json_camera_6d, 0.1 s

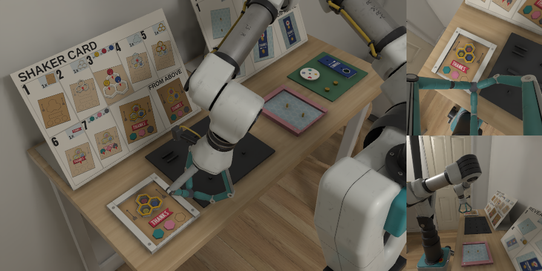R -37 140 948, -34 64 69, 70 -31 64, 15, tips 0 -14 166, 12 6 168, -13 7 167. Camera 808, 0 -71 -71
{"arm": {"position": [-0.037, 0.140, 0.948], "rotation": [-0.625, -0.701, 0.345, 0.702, -0.311, 0.640], "gripper": 0.015, "thumb": [0.000, -0.014, 0.166], "index": [0.012, 0.006, 0.168], "middle": [-0.013, 0.007, 0.167]}}

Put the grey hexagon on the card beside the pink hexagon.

{"arm": {"position": [-0.044, 0.162, 0.945], "rotation": [-0.681, -0.588, 0.437, 0.718, -0.415, 0.559], "gripper": 0.000, "thumb": [0.000, -0.009, 0.164], "index": [0.006, 0.002, 0.164], "middle": [-0.005, 0.003, 0.163]}}
